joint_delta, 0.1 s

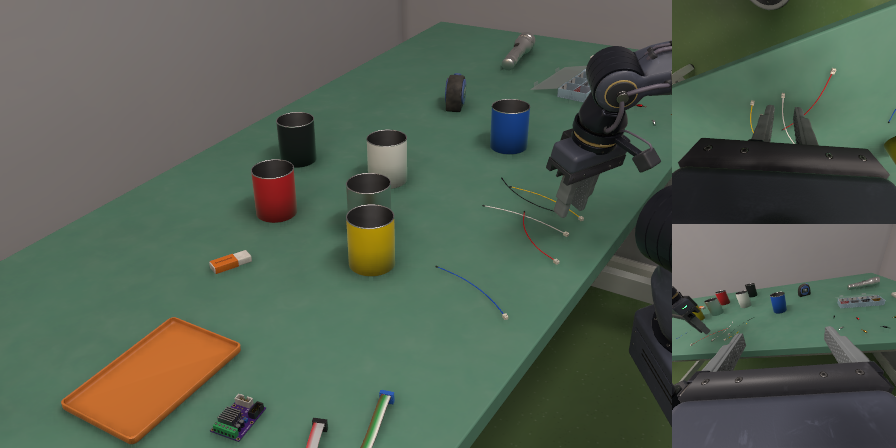R joints 4 2 -5 140 94 55 35, 381 -80 153, 53 83 -15, 84 -55 -7, 110. L joints 108 -67 43 139 48 70 124, 254 296 58, 21 12 -97, -47 88 0, 26. Torso joints 380. Camera -821 680 679, 86 -2 -50, -5 -100 -5

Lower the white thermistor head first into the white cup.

R499498501499499499503500 L499531553517525436506500 T499
